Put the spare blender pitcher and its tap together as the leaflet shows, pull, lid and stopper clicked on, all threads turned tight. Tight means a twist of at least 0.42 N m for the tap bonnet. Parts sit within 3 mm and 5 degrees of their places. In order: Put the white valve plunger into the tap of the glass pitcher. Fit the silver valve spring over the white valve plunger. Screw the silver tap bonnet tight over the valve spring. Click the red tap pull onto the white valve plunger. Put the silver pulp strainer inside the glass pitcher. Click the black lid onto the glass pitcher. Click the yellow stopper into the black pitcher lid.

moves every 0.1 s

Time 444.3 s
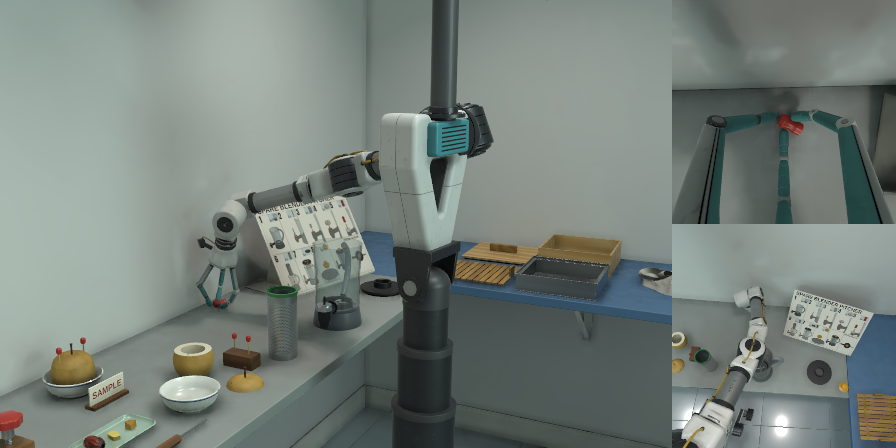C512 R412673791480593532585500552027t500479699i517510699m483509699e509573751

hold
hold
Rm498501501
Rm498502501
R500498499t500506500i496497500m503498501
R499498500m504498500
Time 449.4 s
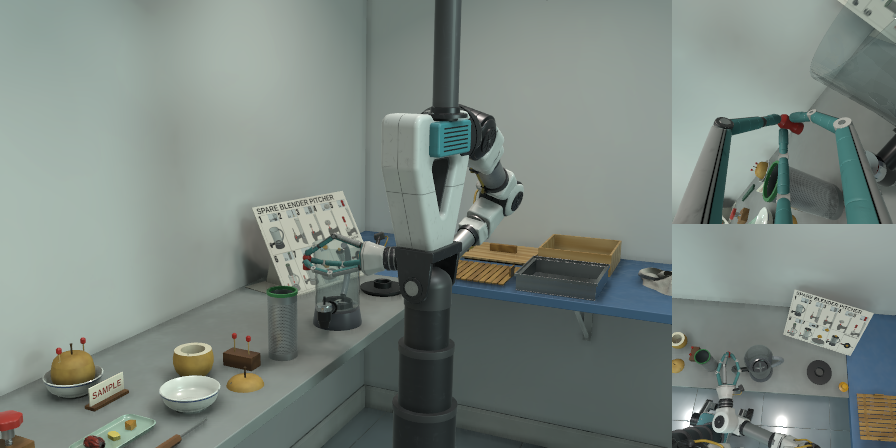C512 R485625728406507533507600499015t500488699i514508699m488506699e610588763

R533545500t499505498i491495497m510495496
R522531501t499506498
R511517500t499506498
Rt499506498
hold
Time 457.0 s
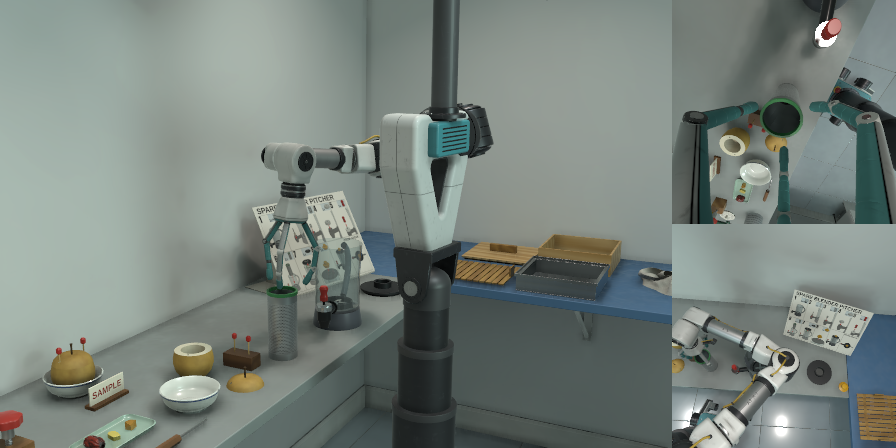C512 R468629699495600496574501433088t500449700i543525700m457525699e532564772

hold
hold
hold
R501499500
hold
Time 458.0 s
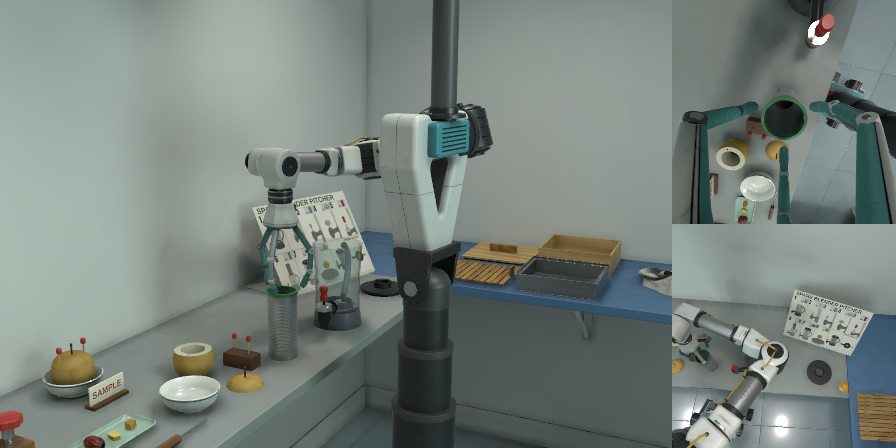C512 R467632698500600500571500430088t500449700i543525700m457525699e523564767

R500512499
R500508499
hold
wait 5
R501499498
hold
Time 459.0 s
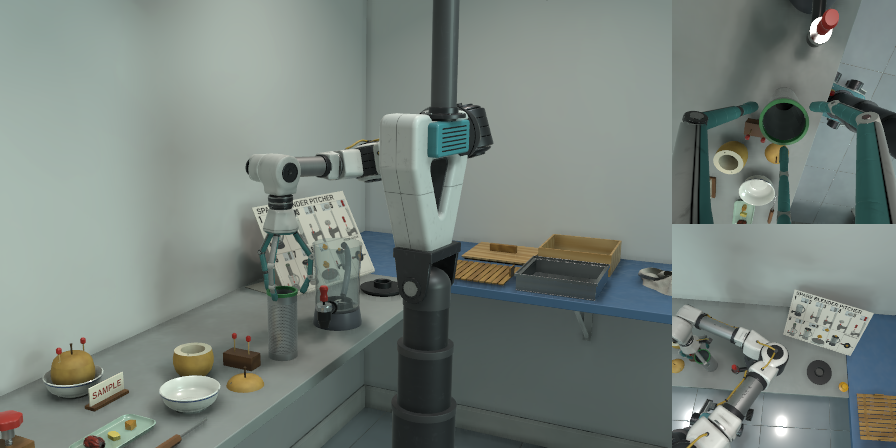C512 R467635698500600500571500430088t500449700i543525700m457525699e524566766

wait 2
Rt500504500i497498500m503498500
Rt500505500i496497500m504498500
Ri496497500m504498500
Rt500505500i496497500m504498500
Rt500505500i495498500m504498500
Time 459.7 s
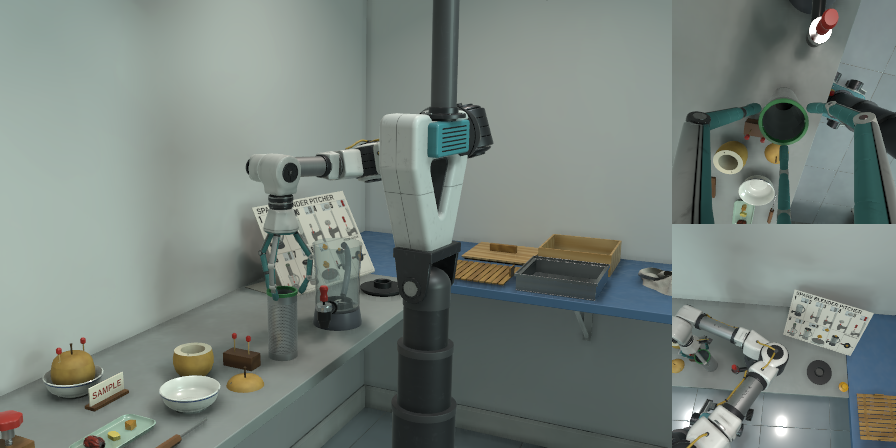C512 R468635698500600500571500430078t500455700i539522700m461523699e524566766

Rt500505500i495498500m504498500
Rt500505500i495498500m504497500
Rt500503499i497498499m503498499
Rt500507499i492495499m509495499
Rt500511497i487491497m514492497
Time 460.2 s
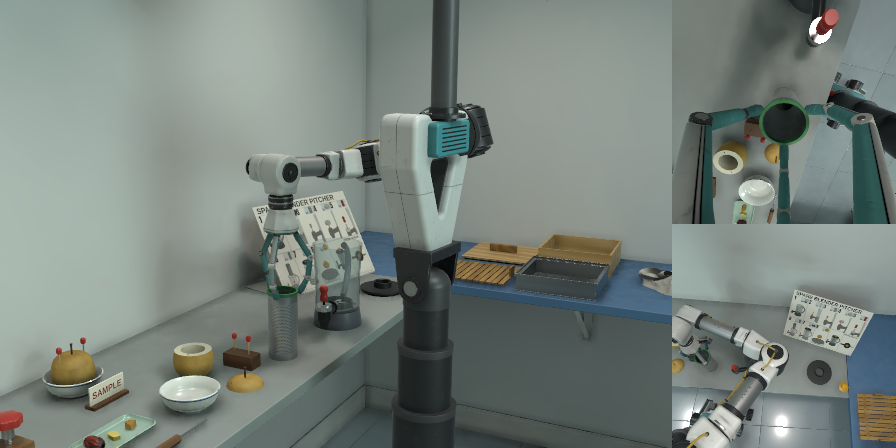C512 R468635698500600500571500430071t500459700i536521700m463521699e524566766

R500497498t500512498i485491497m515491497
R500490498i485491497
R501480501
R506466507
R511454515500501500500
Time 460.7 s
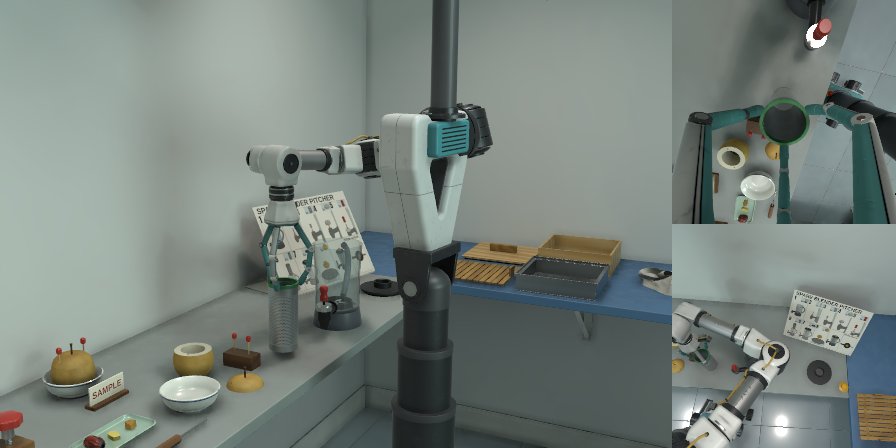C512 R468628700500600500571500430070t500460699i536521700m464521699e524563767

R516444523
R519441528500502500500
R520440531e530457522
R521440532500502499500e532453521
R521440534e535453519
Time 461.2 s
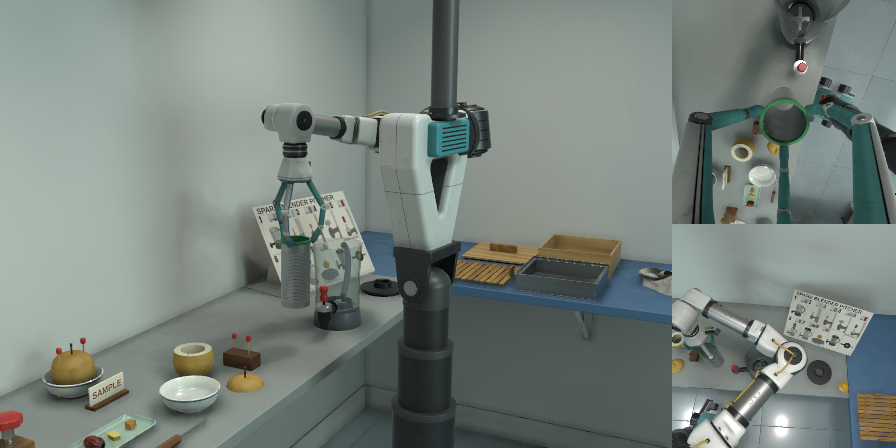C512 R476604713500600500569500428070t500460699i536521700m464521699e534548776

R522441534500502499500e539453517
R522442536e543458515
R523443537501502500500t500510499m515492498e546456512
R523445538501502500500e546462509
R524447541500502499500e549463506
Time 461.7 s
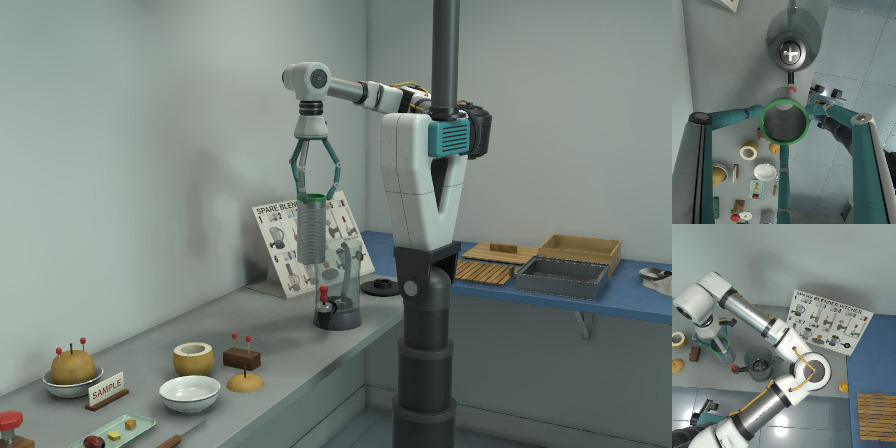C512 R485580729500600500567500426070t500459699i536521700m464521699e551530782

R525452544500502499500e549471504
R526461548500502499500e552482504
R527476553500502500500
R527494555
R525513550501502500500
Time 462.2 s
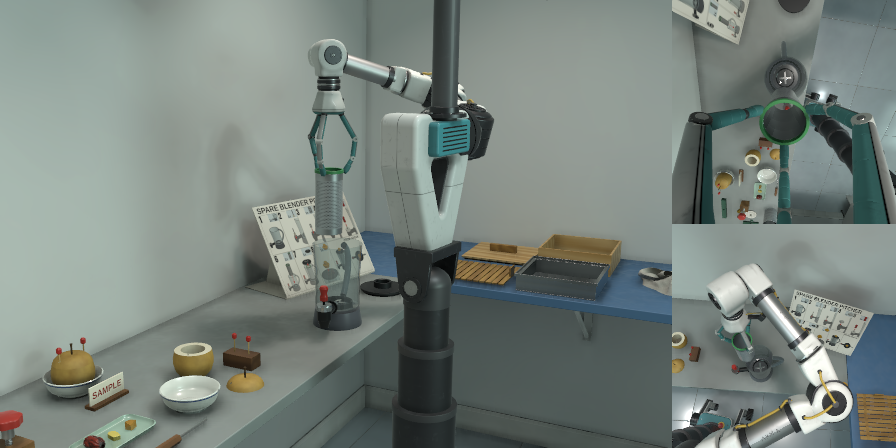C512 R496569751500600499565499424070t500459699i536521700m464521699e572523784

R521522539
R513518523
hold
hold
hold
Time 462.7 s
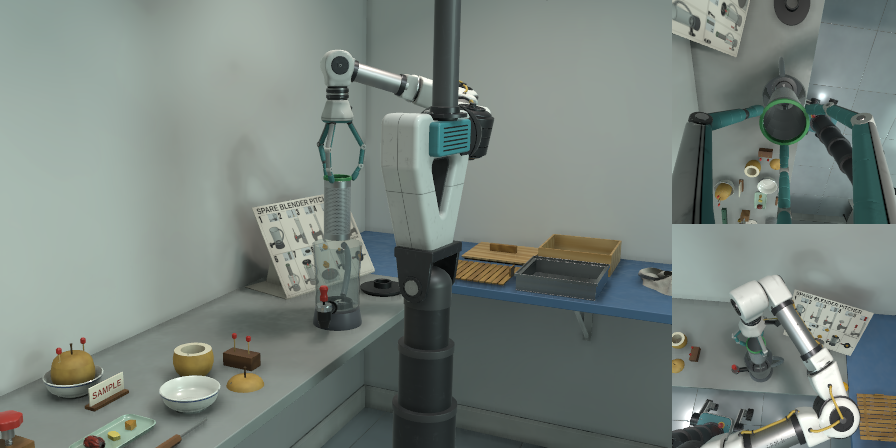C512 R500575760500600500565500424070t500459699i536521700m464521699e581527784

hold
hold
hold
R500518498
R500538497
R501551497
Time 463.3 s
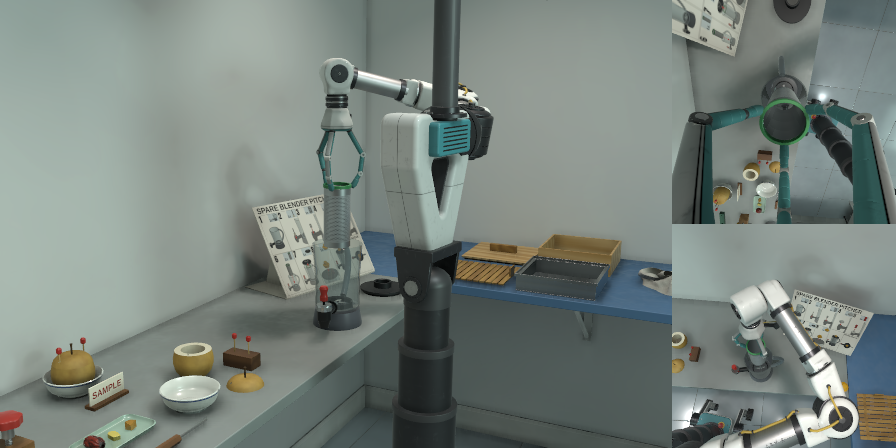C512 R500583759500600500565500424070t500459699i536521700m464521699e582529784

R501552498
R501550499
R501549498e510515499
R500548498e508512499
R500548498
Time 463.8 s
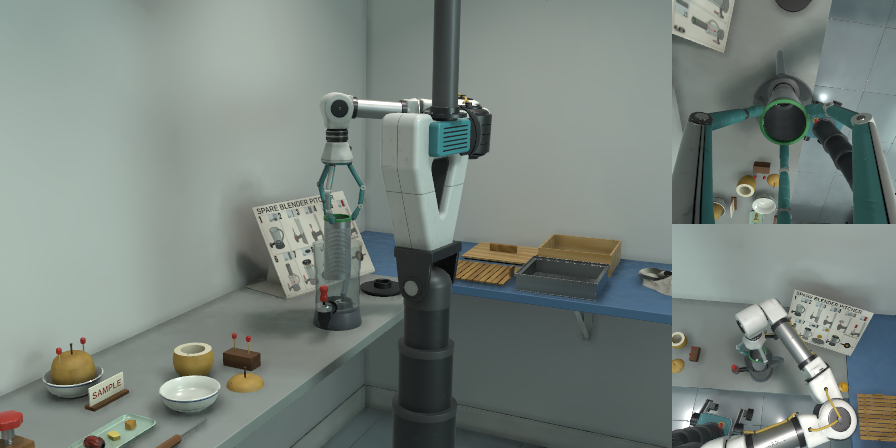C512 R500604759500600500565500424070t500459699i536521700m464521699e584536784

R501544499
R501537498
R501524498
hold
Ri484492497
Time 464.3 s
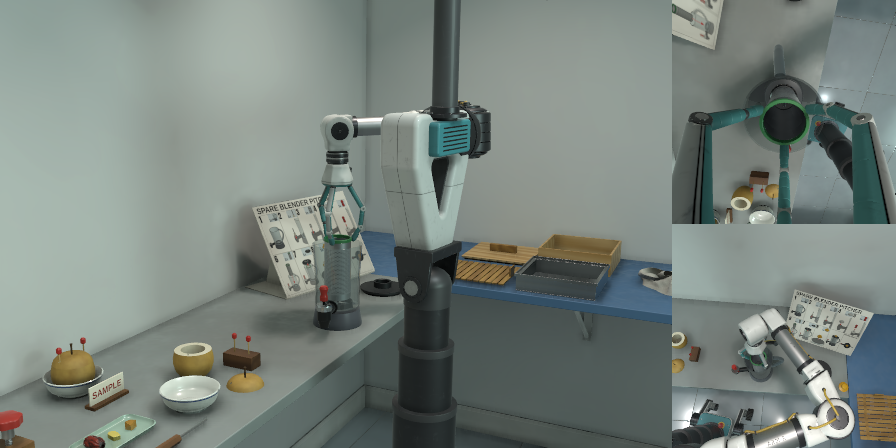C512 R500617759500600500565500424070t500459699i536521700m464521699e585541784

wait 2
R500499499
R499501499
R499503498
R499504498
R500505498
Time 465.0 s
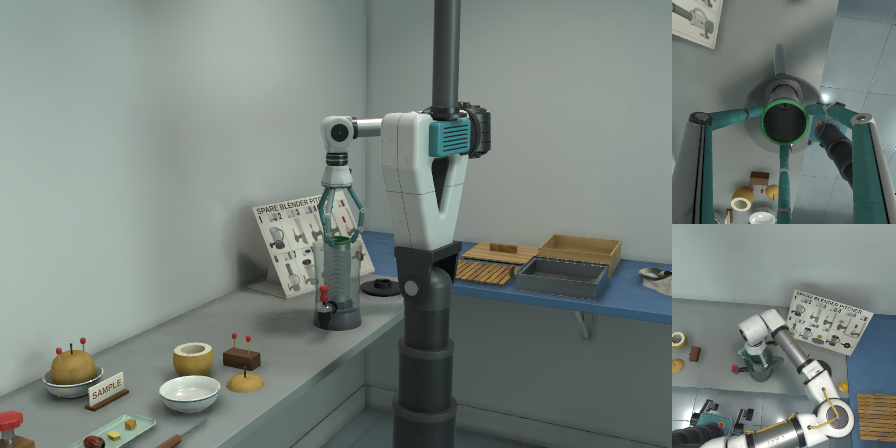C512 R500618759500600500565500424070t500460699i536521700m464521699e585541784

R501506499
R501506498
R501506498
R500506498
R500506498
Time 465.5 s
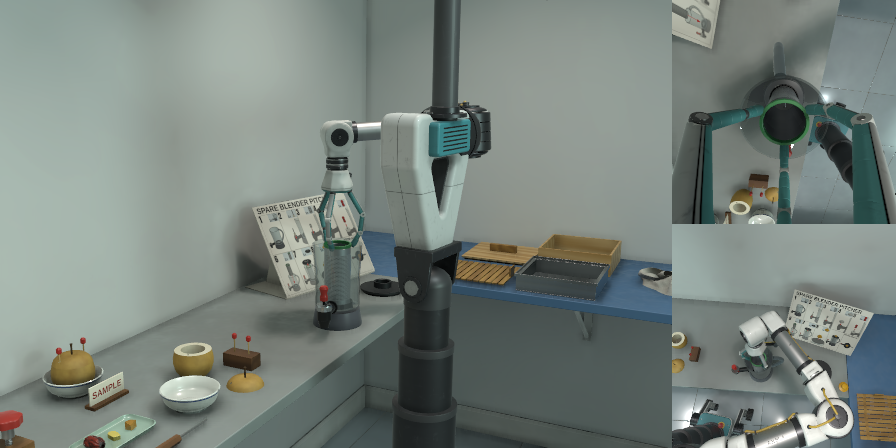C512 R500621759500600500565500424070t500460699i536521700m464521699e585542784

R500504499
R500502499
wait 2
Rm515493497
hold
Rt500507499i488493498m512495498
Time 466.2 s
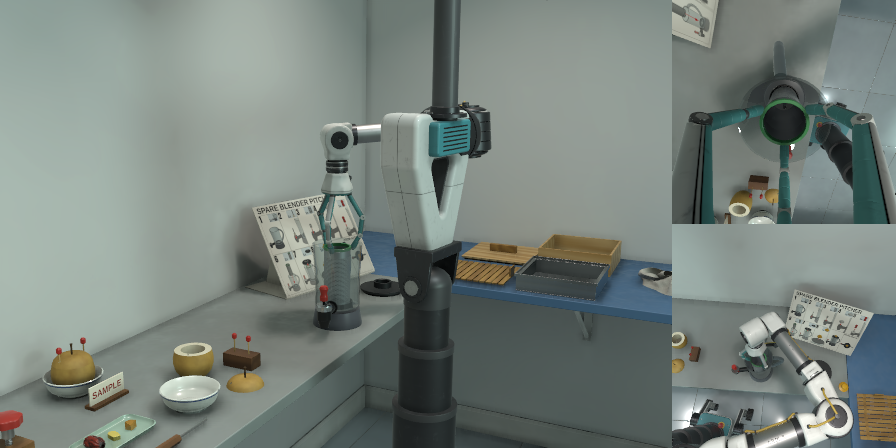C512 R500623759500600500565500424070t500460699i536521700m464522699e585543784

R500497498t500502500i496498500m504498500
R500495498t500499500i501500500m499500500
R500487498t500499500i501501500
R500478498t500498500i501501500m498501500
R500469498t500498500i502501500m498501500
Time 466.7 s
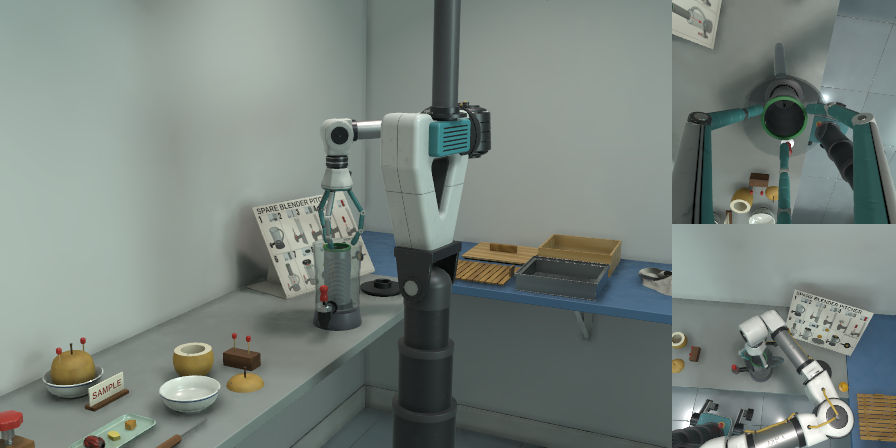C512 R500618759500600500565500424074t500457699i538522700m462522700e585542784

R502466500500499501500t500496500
R507469512499497506500
R515475526498495513500m499500500
R523489543496493521500
R530504554496492527500
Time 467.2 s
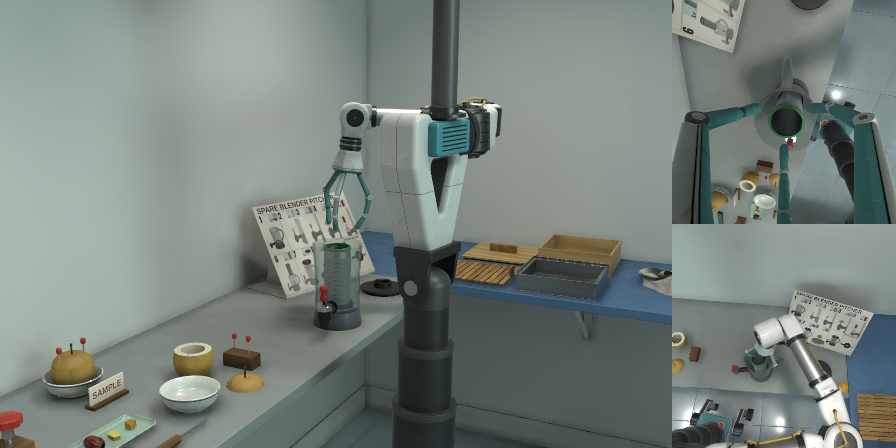C512 R504609769484599496569508428079t500454699i539523700m461523700e599539781

R532518560496492531500
R532528560498494532500
R531534558501497530500
R530538556504501528500
R529541553508505523500
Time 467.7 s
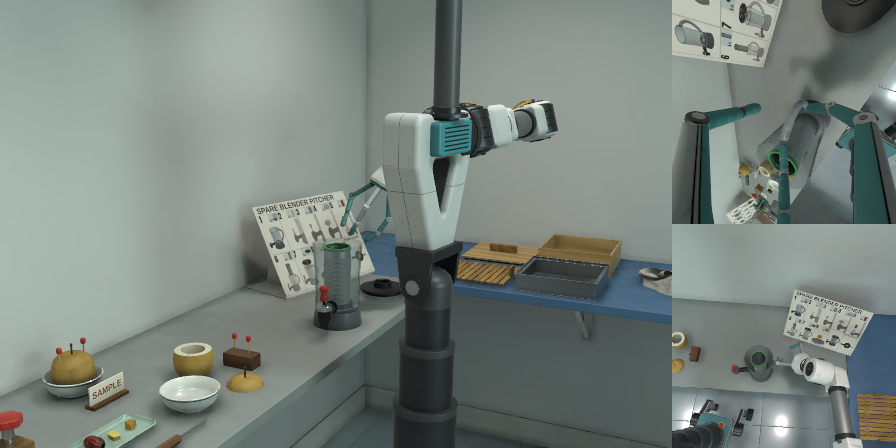C512 R513621793445583491564535432079t500454699i539523700m461523700e631538766

R529544551511509518500
R528545549516512512500
R527546546519514507500
R525547544523516502500
R524545540525516498500
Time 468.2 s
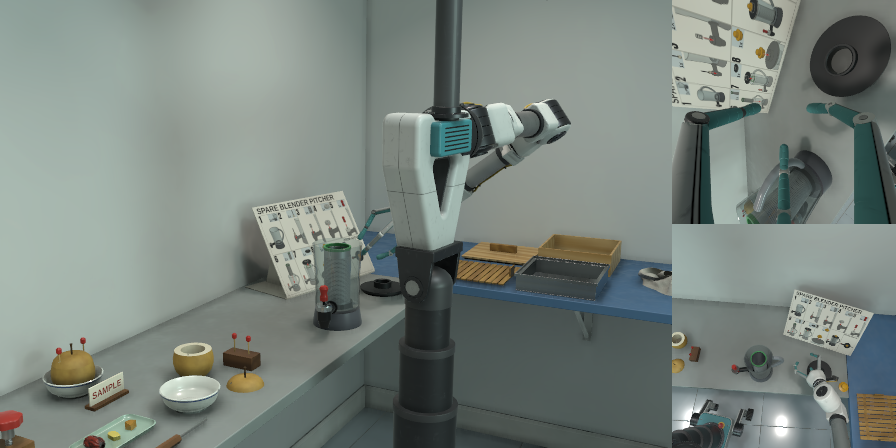C512 R524640816435573521545560434079t500454699i539523700m461523700e637538761

R517534530521513497500
R509522518515508497500
R503512510510505498500
R502509507508504498500
R501508506507504498500
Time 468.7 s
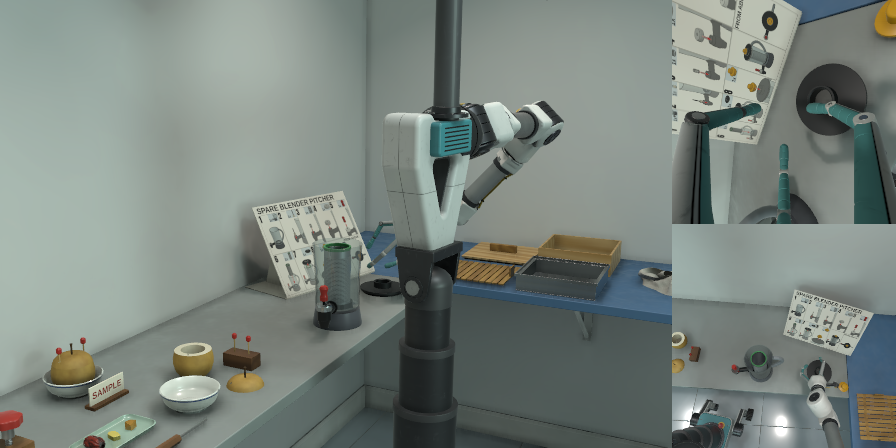C512 R529649826441569542541571442079t500454699i539523700m460523700e633540764

R502508507507504497500
R503509507507504497500
R503509508507504498500
R506515512509505497500
R508521516512506496500
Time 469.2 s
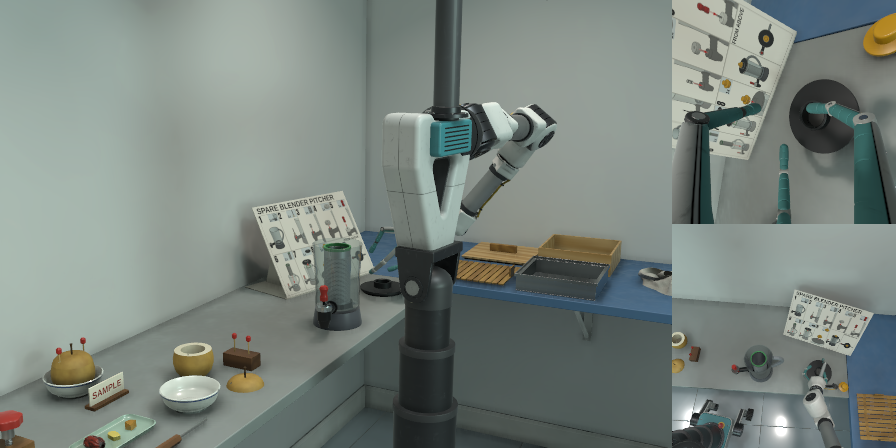C512 R532655832446566553540575447079t500454699i539523700m460523700e630542767

R507519514511505496500
hold
R502502503
R501499499
hold
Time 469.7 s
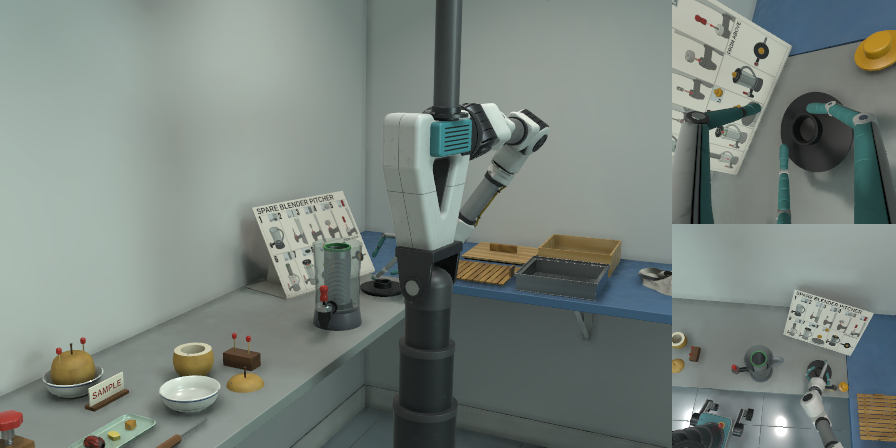C512 R534659836450563560540578452079t500454699i539523700m460523700e626546769

hold
R499504498
R499509498
R500515498
R500516499
R500514498
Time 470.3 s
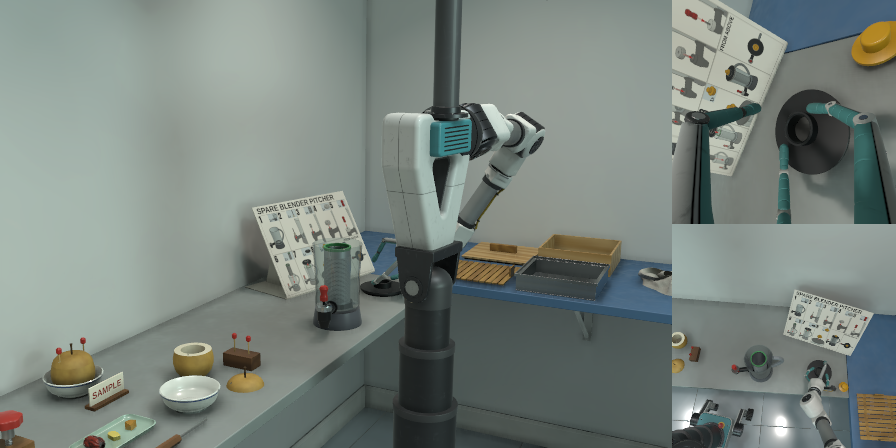C512 R534663836450563560540578452079t500454699i539523700m460523700e623548771

R500510498
R499506498
R499502498
hold
hold
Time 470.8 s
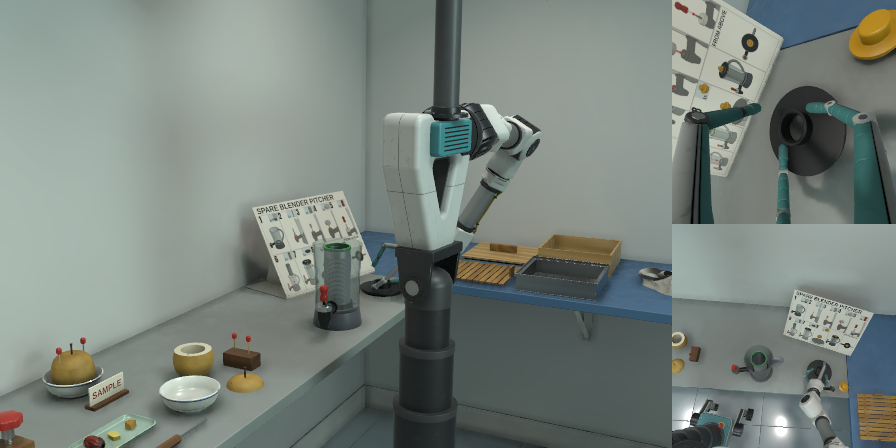C512 R534667835450563560540578452078t500454699i539521700m461521699e621550772

Ri484493499m516493499
Ri483492499m517492499
hold
Ri490497499m510497499
Ri491499499m510499499
hold
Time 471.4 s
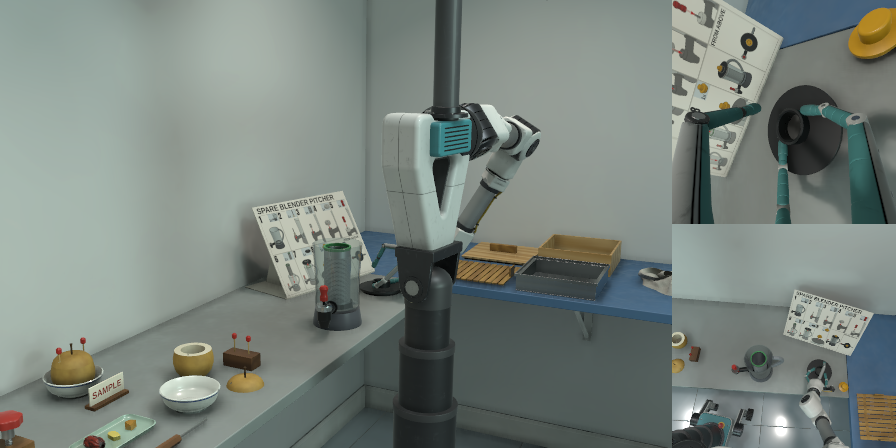C512 R534667835450563560540578452066t500454699i532516700m468516700e621550772

hold
Ri490499499
hold
hold
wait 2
R499496498
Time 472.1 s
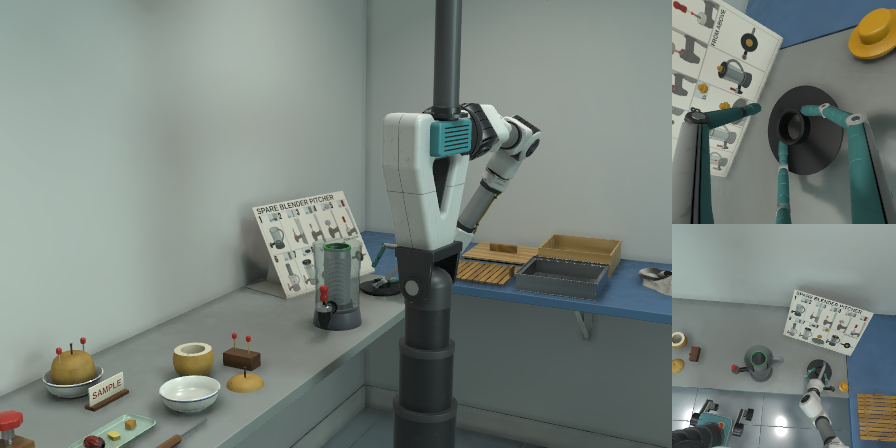C512 R534667835450563560540578452066t500454699i532518701m468517700e621550772

hold
hold
hold
hold
R499490499
R499481497
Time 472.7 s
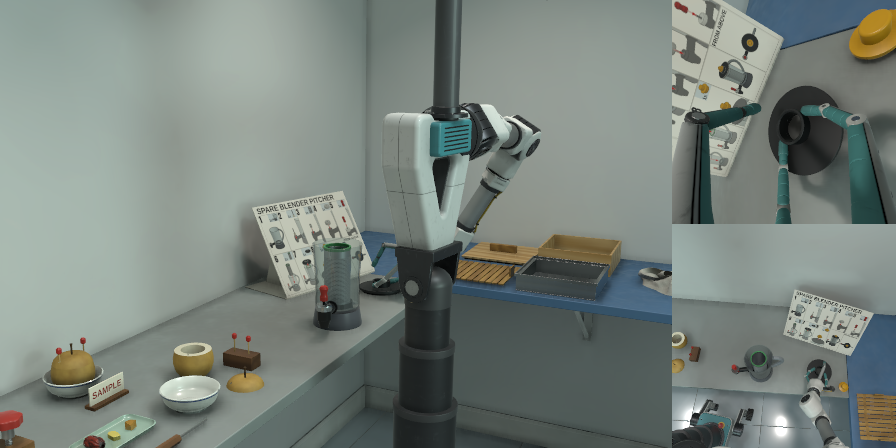C512 R534666835450563560540578452066t500454699i532518701m468517700e621549772

R496466492500499500500
R492455484500496500500
R488445477499491500500
R485441471499486500500
R483439467499482500500
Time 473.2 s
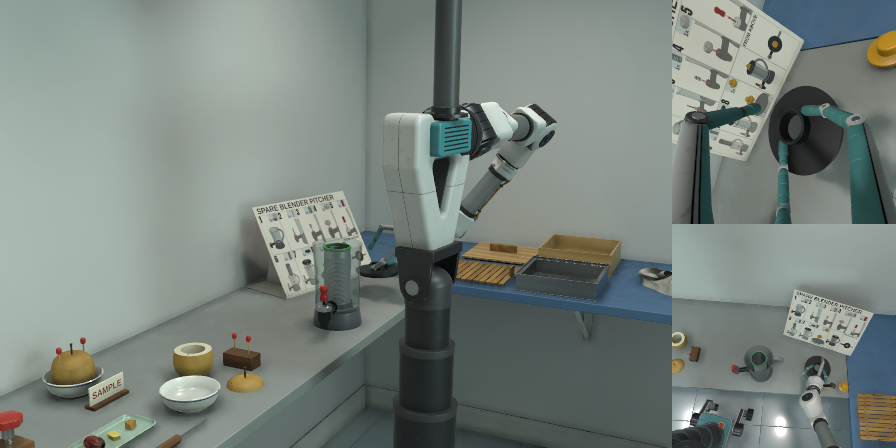C512 R530649829446564555544577455066t500454699i532518701m468517700e631541766

R482439465500480500500
R481440464500479500500
R480442463500477500500
R479443461500476500500
R478445459500476500500
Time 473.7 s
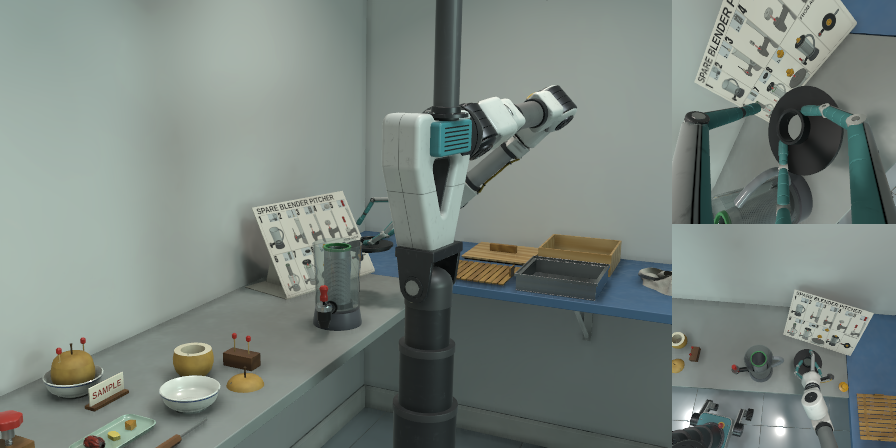C512 R522626813432564536557577470066t500454699i532518701m468517700e640528758

R478446457501475501500
R477449455501475501500e510490487
R476453453501475501500e507493491
R475459450500476500500e501494497
R473467446500477500500e499500501
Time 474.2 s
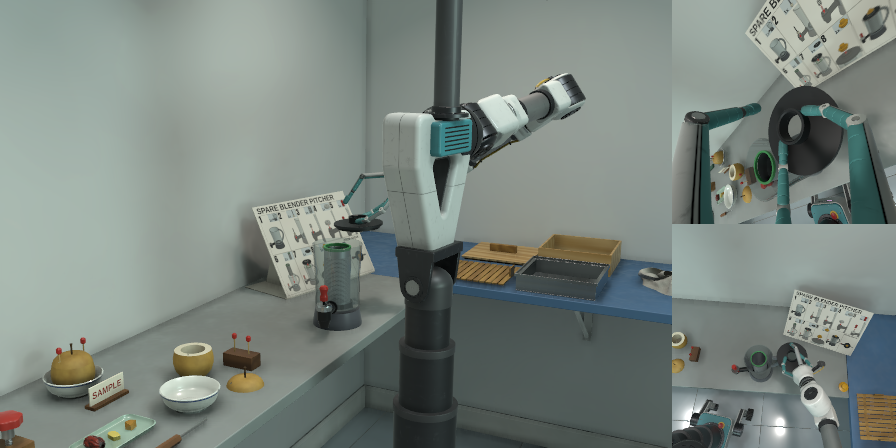C512 R513606793424564510563577492066t500454699i532518701m468517700e643521753

R473476443500477500500e495505506
R473489440499478501500
R473501440499480501500
R474512445499483501500
R477518453500485501500
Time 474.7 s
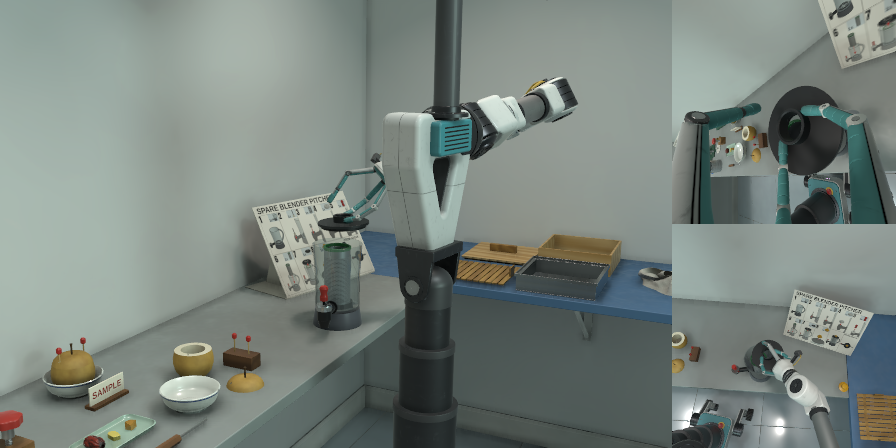C512 R502602768424563487562578511066t500454699i532518701m468517700e639524758

R484515468
hold
hold
R500499497499499500500
R500498498
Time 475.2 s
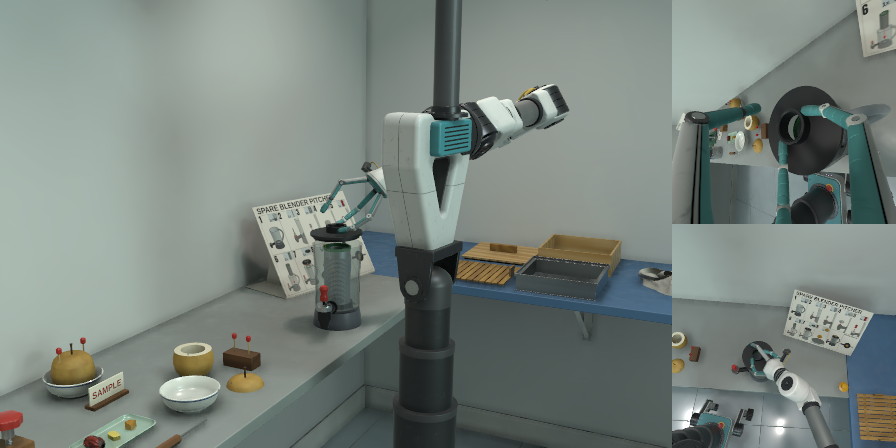C512 R499606759425563480560578516066t500454699i532518701m468517700e636529762

hold
hold
R500499498501500501500
R501501498
R502503499501501502500
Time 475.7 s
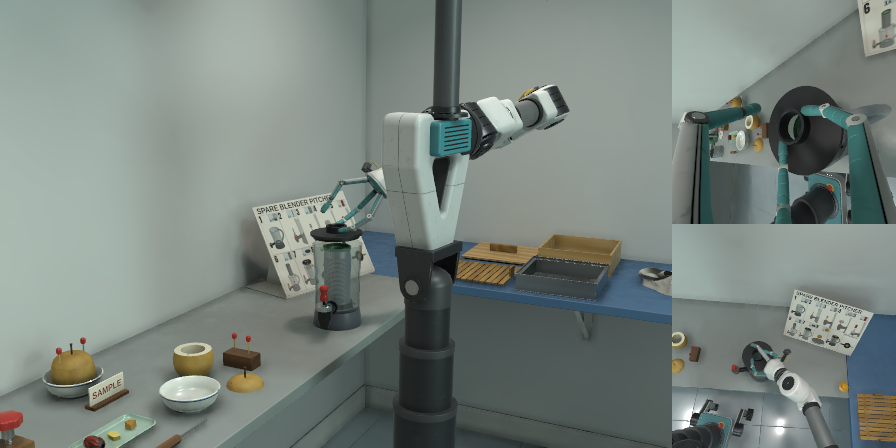C512 R499606759424562480560579516066t500454699i532518701m468517700e636529761

R501504499
R501505498
R499505498
R499505498
R499504498
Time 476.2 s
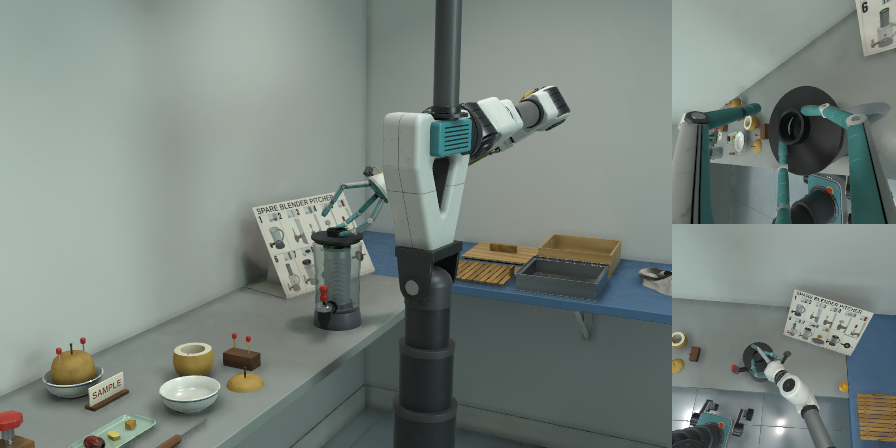C512 R499609760423561480559579516066t500454699i532518701m468517700e636530761

R500504498
R500505498
hold
R499501499
hold
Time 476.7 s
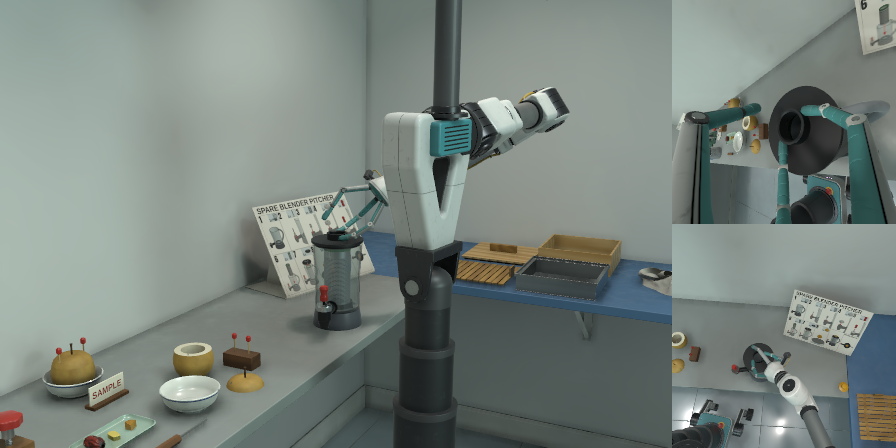C512 R499611760423561481559579516066t500454699i532518701m468517700e636531762

R499499498
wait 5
R499499498
hold
hold
R500502498
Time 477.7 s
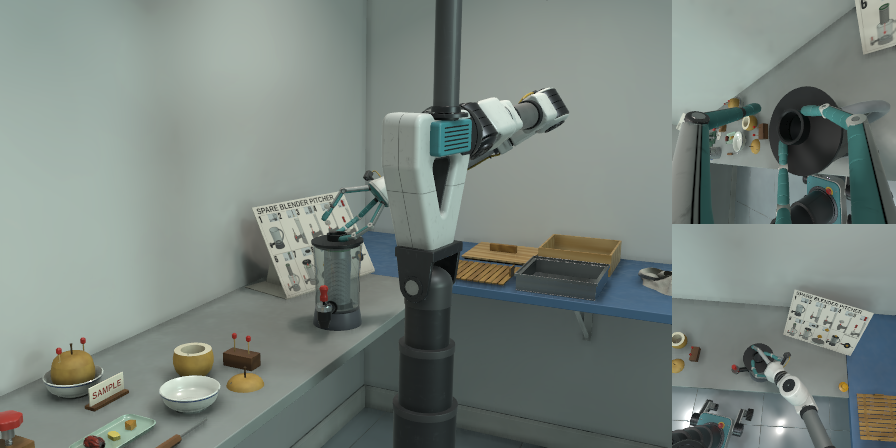C512 R499612760423561481559579516066t500454699i532518701m468517700e636531762

R501507498
R501510499500499500500
R502512499
R501514499
R501515498500500499500i491504500
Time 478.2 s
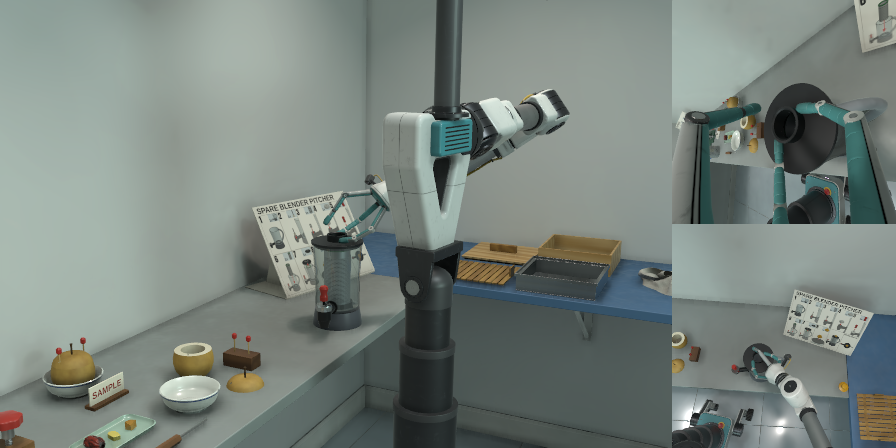C512 R500615760423561480558580517061t500454699i532508699m468507699e636532762

R500517498i492508501m508509501
R500519499i490509501m510509501
R500521499
R499523499
R498525499
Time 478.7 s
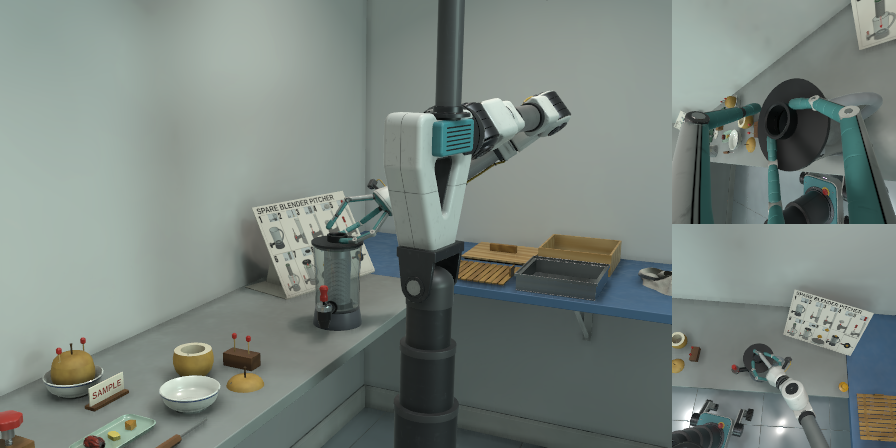C512 R502618760423560480558580517061t500454699i532495697m469494696e636533762

R498526499
hold
hold
R493512498
R491506498
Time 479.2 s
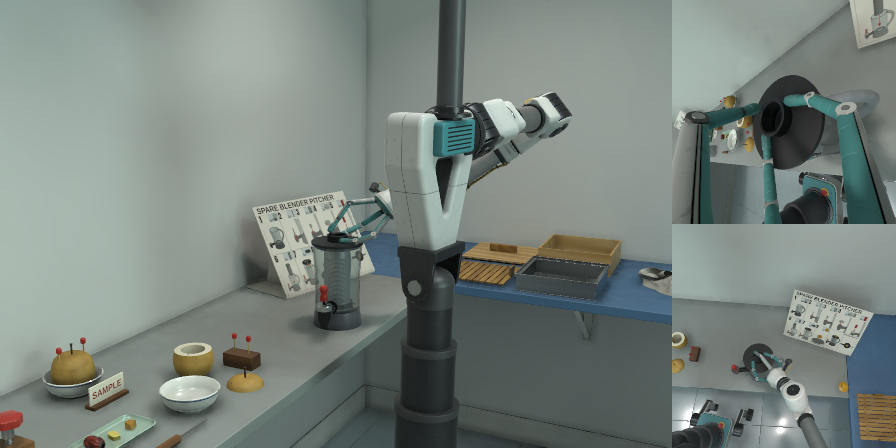C512 R503620760422560480557580517063t500454699i533488695m470487694e636534762

R490500497
R490497497
R491495497
R492493497
R493490497
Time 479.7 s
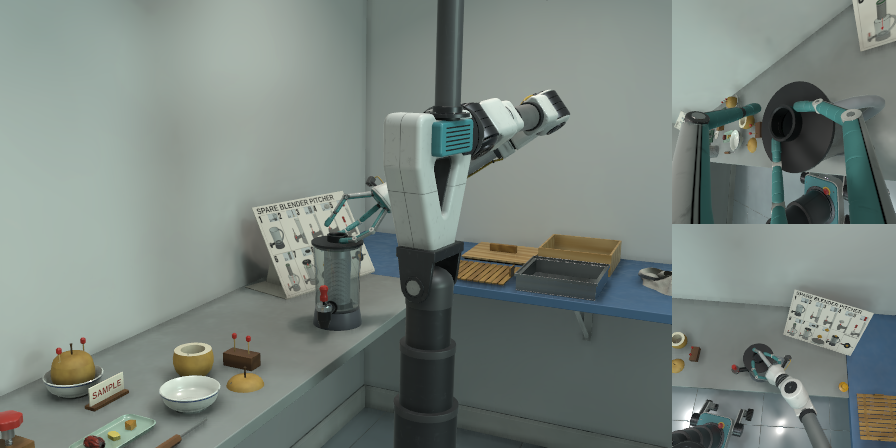C512 R501615760423561480559579517061t500454699i532506699m469505699e636532762

R494489497i490511501
R495492497i488504499m512504499
Ri488499498m512498498
Ri489497498m511496498
Ri490496498
hold
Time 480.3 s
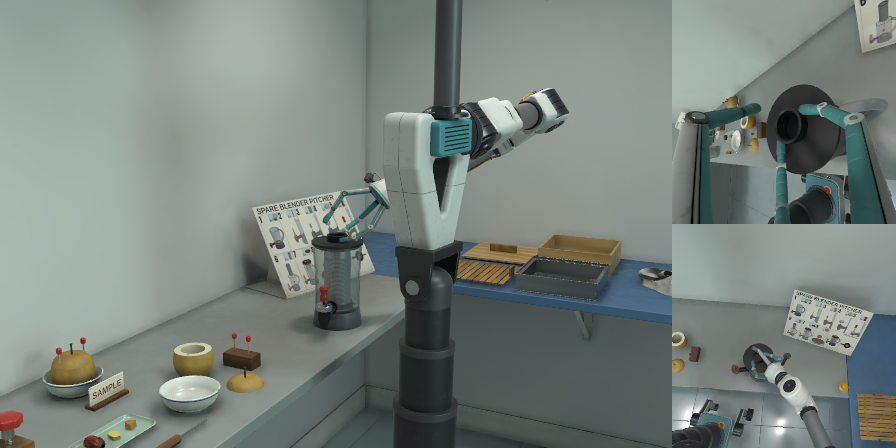C512 R500613760424561480559579517064t500454699i532514701m468513700e635531762

hold
R498496498i495498499m506498499
R498494498i500501500m500500501
R501485499t500499500i501501500m499500500
R505475501500501500500t500498500i501500500m499500500
R514471511500505498500t500497500i502500500m499500499
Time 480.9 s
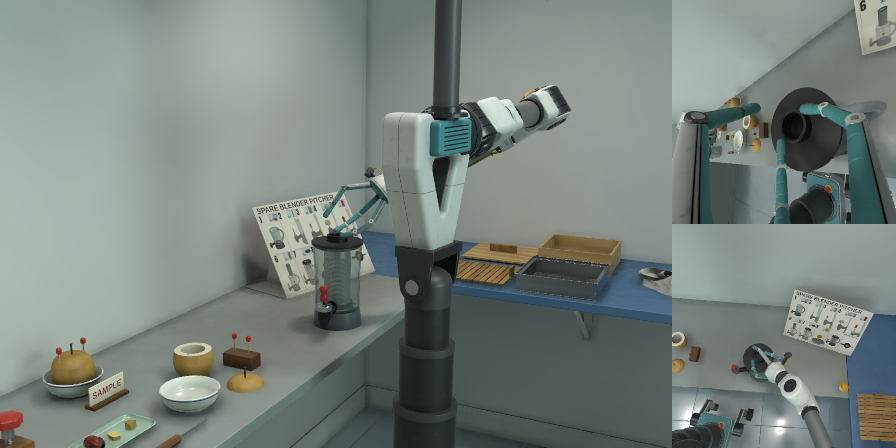C512 R501608760423561481559579516067t500453699i533515701m467514701e637529761

R522473522499509495500t500496500i503501500m498502500
R530486536499514493500t500498500i506505499m494506499
R535499547498518491500t500501500i505506499m495507499
R537512552498522490500t500503500i503505499
R538520554499524490500t500504500
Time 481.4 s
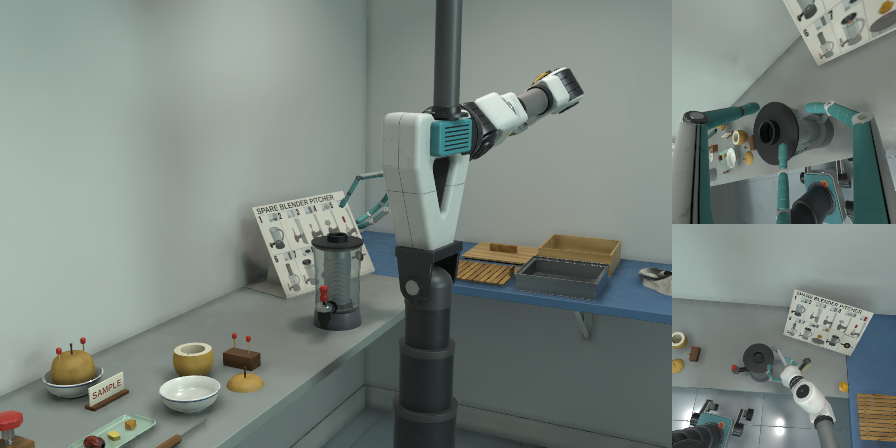C512 R514607779428570496570572499078t500452699i539521700m461521699e642518754

R537525552499526491500t500504500i499501500m500501500
R536529551500527492500t500503500m501501500
R535531550501528493500
R534533549502528494500
R534534549503529495500
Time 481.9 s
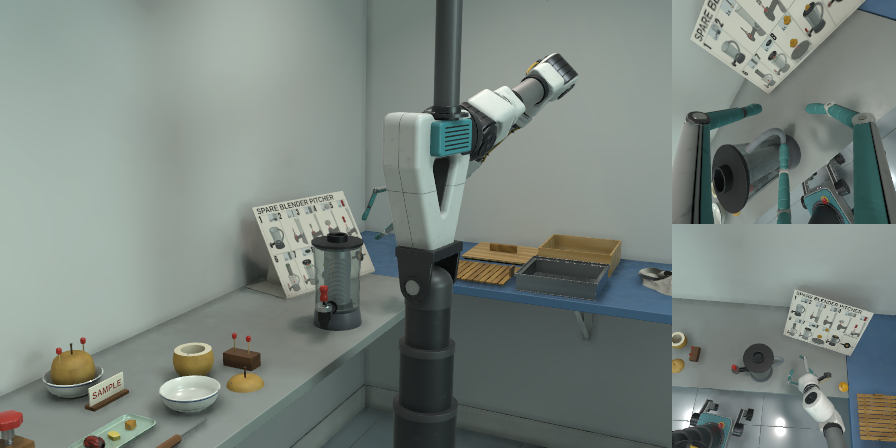C512 R530621803440576523571564471076t500456699i538522700m462522699e638509755

R534535548504529497500
R534536548505530499500
R534537547506529501500
R534538547506529502500
R535538547507528503500
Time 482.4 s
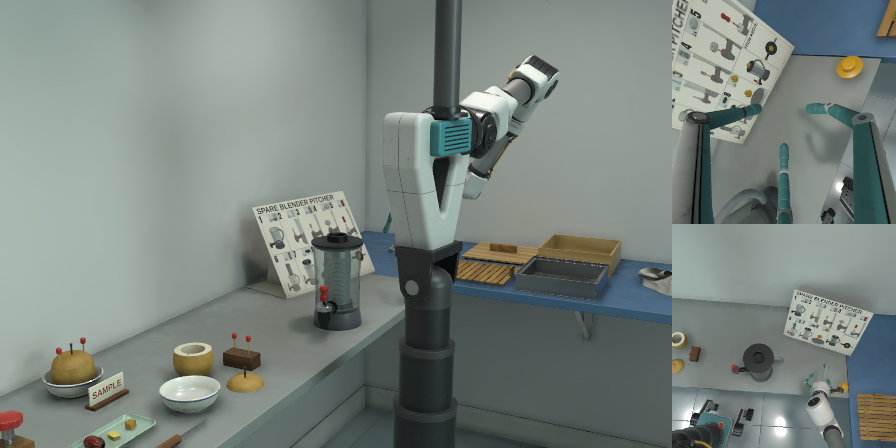C512 R545636826455574550553567448076t500456699i538522700m462522699e629511763

R535538547508527504500
R535538548508526505500
R535539547508524506500
R534539546508522507500
R530535541508519506500
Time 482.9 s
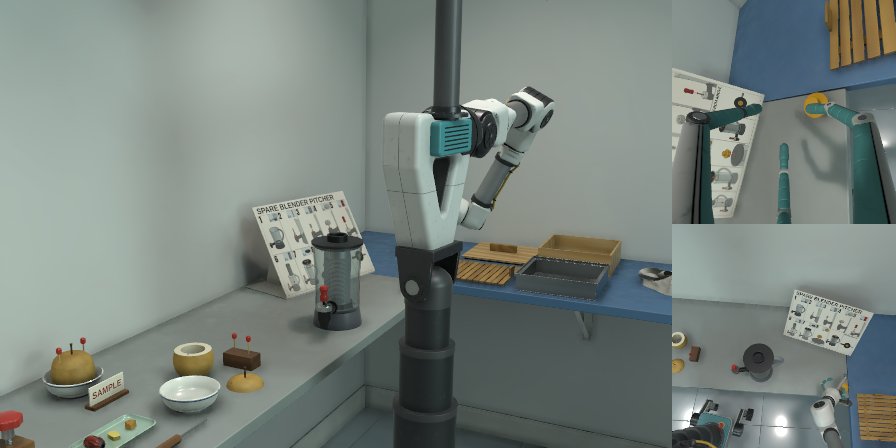C512 R561653848470565570527576441076t500456699i538522700m462522699e628530768

R524529534507515505500
R515518521
R508508509
hold
R500499498500501500500
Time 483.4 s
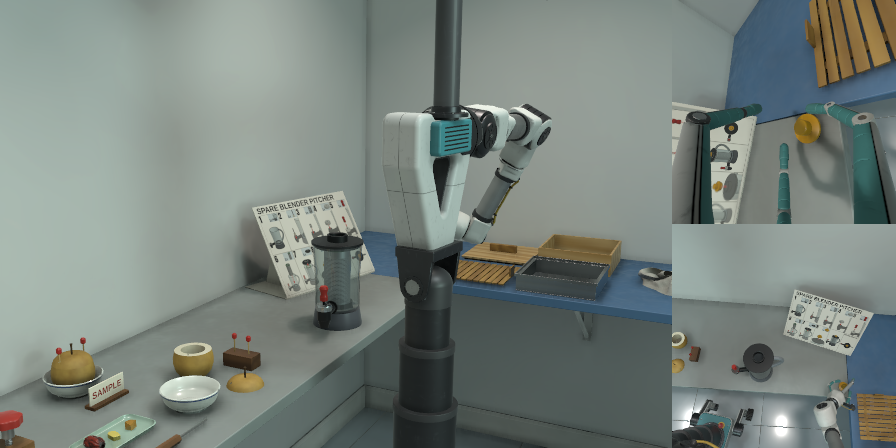C512 R566659856476560576519580443076t500456699i538522700m462522699e627542769

hold
hold
hold
R500503499t500506500i495497500m505497500
R501509499t500511500i490494500m510494500
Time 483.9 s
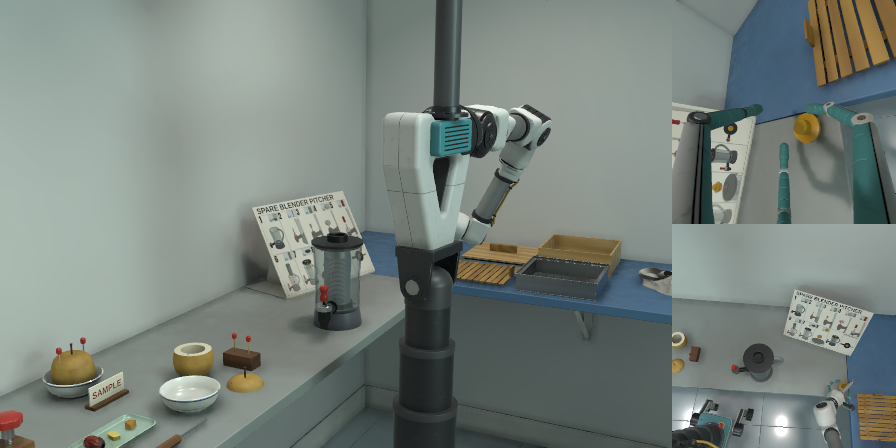C512 R566660856476560576518580443070t500459699i536520700m464521699e627542769

R501514499t500512500i489494500m510494500
R501515498t500504499i494497498m505497499
R500512499t500518496i478487493m522487494
R499510498t500501500i498499500m501499500
Rt500513497i485491496m515491496
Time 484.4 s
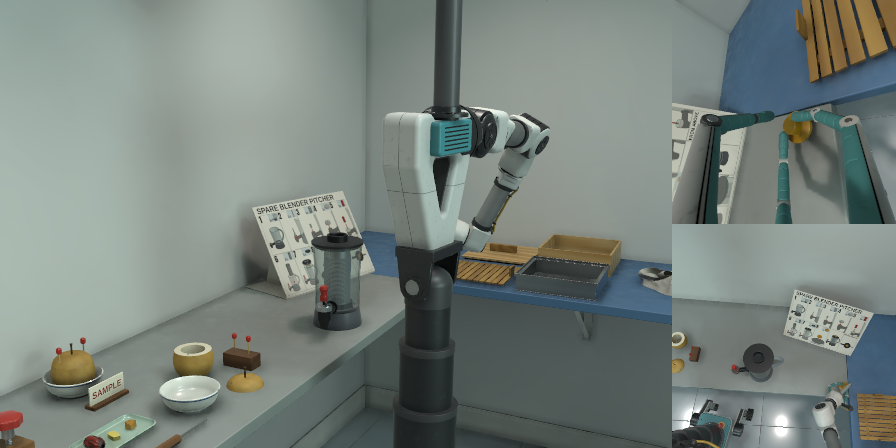C512 R566666856476560576518580443034t500474698i519511697m480511698e626548769

Rt500493502i510507503m491506503
Ri507505502m494504502
Ri510507503m491506503
Rt500498501i503502501m497502501
hold
R500498499m501500500
